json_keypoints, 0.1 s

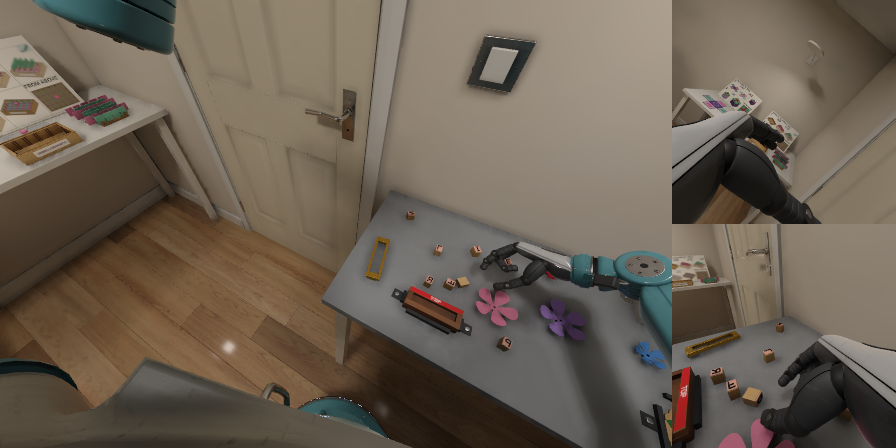R 498 -256 50, -31 61 -73, 89 45 0, 21, tips 15 22 124, 15 72 126, 7 43 74. L 450 367 542, 93 35 -10, 35 -94 0, 96, tips 15 12 123, 21 -106 124, 4 -106 125. Base. Camera 141 20 561, 62 17 -77, 26 -96 0
{"right": {"points": [535.7, -329.1, 138.1, 480.3, -265.7, 50.3, 516.7, -247.2, 50.2], "thumb": [15.0, 21.7, 124.5], "index": [15.3, 71.7, 125.7], "middle": [6.6, 43.2, 74.3]}, "left": {"points": [338.6, 325.6, 553.9, 470.8, 313.0, 541.9, 430.2, 421.7, 541.9], "thumb": [15.1, 11.9, 123.1], "index": [21.2, -105.6, 124.3], "middle": [4.1, -106.2, 125.3]}, "base": [0.0, 0.0, 0.000]}

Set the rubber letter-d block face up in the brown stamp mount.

{"right": {"points": [532.2, -309.4, 126.2, 480.1, -244.1, 38.1, 512.4, -228.2, 38.2], "thumb": [14.9, 24.3, 124.0], "index": [15.3, 68.1, 125.1], "middle": [5.6, 43.2, 74.3]}, "left": {"points": [338.7, 325.7, 553.9, 470.8, 313.2, 541.8, 430.2, 421.9, 541.8]}, "base": [-0.3, -0.1, 0.000]}
